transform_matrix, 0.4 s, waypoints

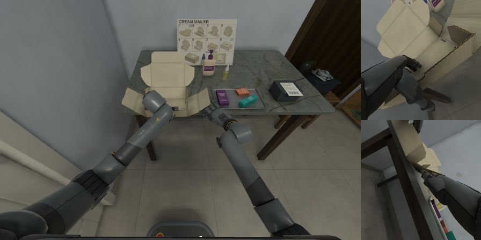R 639 -187 740, 62 -10 -78, 67 59 45, 28, tips 58 103 74, 33 142 97, 6 153 101, -22 145 97. L 654 103 764, 5 7 -100, -100 -2 -6, 96, tips 18 12 122, 29 -106 123, 6 -108 124, -18 -107 121. Base. Head 0 50. Camera 123 0 1333, 65 0 -76, 0 -100 0
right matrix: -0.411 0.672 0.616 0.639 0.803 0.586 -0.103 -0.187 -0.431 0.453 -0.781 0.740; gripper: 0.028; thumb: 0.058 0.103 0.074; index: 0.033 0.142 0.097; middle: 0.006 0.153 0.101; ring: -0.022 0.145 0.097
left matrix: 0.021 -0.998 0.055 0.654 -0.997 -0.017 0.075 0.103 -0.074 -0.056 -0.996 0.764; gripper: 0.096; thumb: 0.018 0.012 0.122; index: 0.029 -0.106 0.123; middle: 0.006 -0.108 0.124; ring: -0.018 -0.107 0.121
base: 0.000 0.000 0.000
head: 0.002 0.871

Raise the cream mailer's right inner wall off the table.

right matrix: -0.680 0.577 0.452 0.652 0.718 0.649 0.250 -0.159 -0.149 0.495 -0.856 0.763; index: 0.033 0.142 0.096
left matrix: 0.014 -1.000 -0.004 0.652 -0.998 -0.014 0.068 0.105 -0.068 0.003 -0.998 0.748; gripper: 0.086; thumb: 0.018 0.011 0.122; index: 0.030 -0.107 0.123; middle: 0.006 -0.096 0.127
head: 0.002 0.854
